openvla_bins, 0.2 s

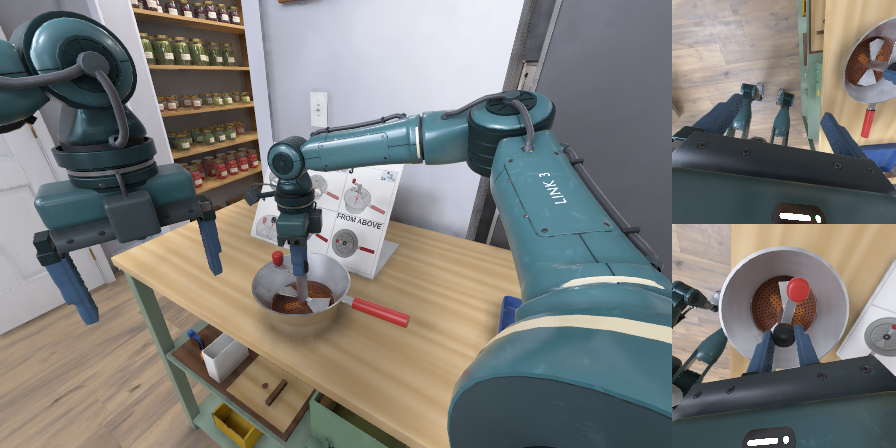R -70 78 557, 1 89 46, 6 -46 88, 29. L -194 65 311, 0 88 47, 78 -29 56, 110. Base. Camera 454, 0 -88 -47

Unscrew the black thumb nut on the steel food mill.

127 128 128 128 58 91 44 128 128 128 128 128 128 255 128 128 128
